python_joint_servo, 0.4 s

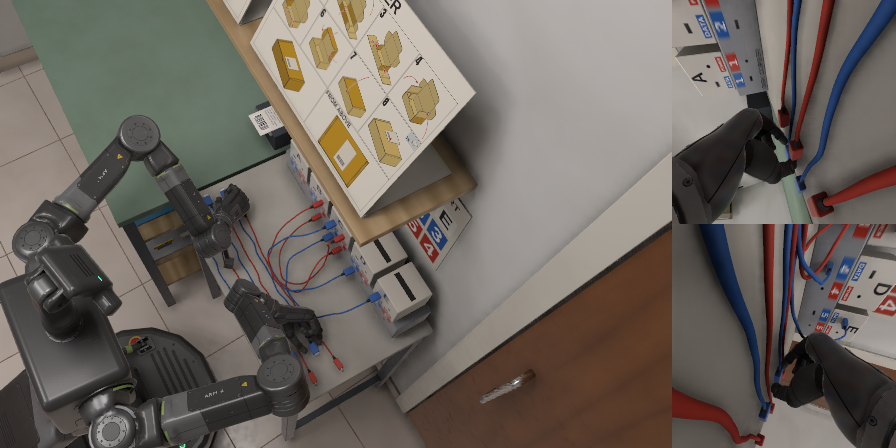R joints 107 17 -124 108 46 -111 72, 507 -206 12, 1 -86 -50, 100 1 0, 14, tips 15 26 125, 15 67 126, 6 43 74, -10 40 66, -21 39 59. L joints 103 32 -118 114 36 -110 65, 503 268 11, -1 83 -56, -100 -1 0, 14, tips 15 -26 124, 15 -68 126, 6 -44 74, -10 -41 66, -22 -39 60. Torso joints 182. Base. Camera 269 -489 1544, 27 32 -91, 86 -50 8
right.servo_j([1.874, 0.296, -2.161, 1.878, 0.804, -1.932, 1.249])
right.gripper.move(0.014)
right.move_thumb(0.015, 0.026, 0.125)
right.move_index(0.015, 0.067, 0.126)
right.move_middle(0.006, 0.043, 0.074)
right.move_ring(-0.010, 0.040, 0.066)
right.move_little(-0.021, 0.039, 0.059)
left.servo_j([1.801, 0.562, -2.052, 1.989, 0.631, -1.928, 1.140])
left.gripper.move(0.014)
left.move_thumb(0.015, -0.026, 0.124)
left.move_index(0.015, -0.068, 0.126)
left.move_middle(0.006, -0.044, 0.074)
left.move_ring(-0.010, -0.041, 0.066)
left.move_little(-0.022, -0.039, 0.060)
torso.move(0.182)
base.move(0.000, 0.000, 0.000)

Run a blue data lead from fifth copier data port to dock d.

right.servo_j([1.869, 0.295, -2.162, 1.873, 0.800, -1.928, 1.249])
right.gripper.move(0.005)
right.move_thumb(0.015, 0.032, 0.125)
right.move_index(0.015, 0.060, 0.126)
right.move_middle(0.006, 0.044, 0.074)
left.servo_j([1.797, 0.560, -2.053, 1.986, 0.630, -1.925, 1.140])
left.gripper.move(0.006)
left.move_thumb(0.015, -0.031, 0.124)
left.move_index(0.015, -0.062, 0.126)
left.move_ring(-0.010, -0.041, 0.065)
left.move_little(-0.022, -0.039, 0.059)
